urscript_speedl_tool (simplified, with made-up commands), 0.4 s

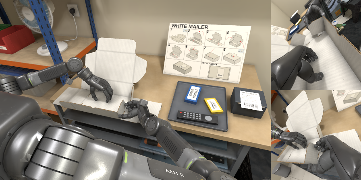R -90 569 575, -87 37 32, 36 6 93, 57, tips 15 9 124, 21 82 125, 4 80 125, -12 80 122, -28 82 109. L -217 603 699, 0 100 1, -97 0 24, 47, tips 16 -13 124, 21 -76 125, 4 -75 125, -12 -78 121, -27 -80 109. Base. Camera 1470, -4 62 78, 100 7 0

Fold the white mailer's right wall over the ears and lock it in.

right: speedl(in_tool([-0.037, -0.017, -0.115, 0.05, 0.01, -0.03]), a=5)
right: rq_move(116)
right: set_thumb([0.001, 0.005, 0.001])
right: set_index([0.000, 0.000, 0.000])
right: set_middle([0.000, 0.000, 0.000])
right: set_ring([0.000, 0.000, 0.000])
right: set_little([0.000, 0.000, 0.000])
left: speedl(in_tool([0.000, 0.000, 0.000, 0.00, 0.00, 0.00]), a=5)
left: rq_move(168)
left: set_thumb([0.000, 0.000, 0.000])
left: set_index([0.000, 0.000, 0.000])
left: set_middle([0.000, 0.000, 0.000])
left: set_ring([0.000, 0.000, 0.000])
left: set_little([0.000, 0.000, 0.000])
set_base([0.000, 0.000, 0.000])
